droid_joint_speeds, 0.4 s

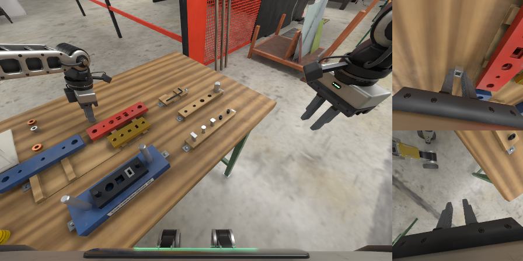R joints 128 69 -123 121 -78 86 -56, 361 -291 1012, 0 0 -100, 97 24 0, 24. L joints 96 46 -119 69 -85 85 -27, 490 397 889, -20 23 -95, -75 -66 0, 18. Torso joints 418. Base. Head 0 52. Camera 116 0 1284, 62 0 -79, 0 -100 0

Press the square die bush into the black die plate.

[-0.01, 0.00, 0.00, 0.00, -0.01, -0.01, 0.00, 0.78, 0.33, 0.26, -0.06, 0.87, 0.00, 0.16, 0.57, 1.00, 0.003, 0.000, 0.000, 0.000, 0.00, 0.00]
